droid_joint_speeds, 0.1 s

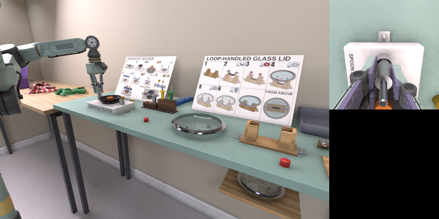R joints -57 109 76 105 68 98 52, 683 6 93, 0 0 -100, 97 -25 0, 18. Torso joints 612. Base. Camera -68 -664 274, 89 33 -31, 34 -94 -2

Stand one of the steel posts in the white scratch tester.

[0.00, 0.00, 0.00, 0.00, 0.00, 0.00, 0.00, 0.73, 0.000, 0.000, 0.000, 0.00]
